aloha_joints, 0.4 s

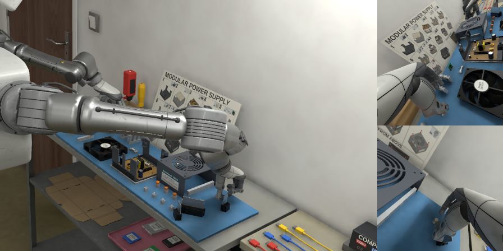R joints 72 66 -94 84 -120 34 -123, 687 -337 36, 0 0 -100, 100 -1 0, 9, tips 17 33 122, 18 69 123, 7 47 80, -11 44 71. L joints 51 70 -64 115 62 -44 24, 635 257 110, 0 0 -100, -78 63 0, 44, tips 14 -21 134, 25 -81 136, 7 -81 136, -11 -43 71. Torso joints 781. Base. Camera -435 -1270 922, 64 65 -41, 74 -67 9
[0.895, 1.215, -1.120, 2.003, 1.081, -0.772, 0.419, 0.42, 0.014, -0.021, 0.134, 0.025, -0.081, 0.136, 0.007, -0.081, 0.136, -0.011, -0.043, 0.071, 1.262, 1.149, -1.646, 1.472, -2.091, 0.596, -2.152, 0.09, 0.017, 0.033, 0.122, 0.018, 0.069, 0.123, 0.007, 0.047, 0.080, -0.011, 0.044, 0.071, 0.781, 0.000, 0.000, 0.000]

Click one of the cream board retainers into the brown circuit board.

[0.894, 1.216, -1.120, 2.003, 1.081, -0.772, 0.419, 0.42, 0.014, -0.020, 0.134, 0.025, -0.082, 0.135, 0.007, -0.081, 0.136, -0.011, -0.043, 0.071, 1.233, 1.125, -1.642, 1.449, -2.127, 0.580, -2.129, 0.09, 0.016, 0.033, 0.122, 0.018, 0.069, 0.123, 0.006, 0.048, 0.080, -0.011, 0.043, 0.071, 0.781, 0.000, 0.000, 0.000]
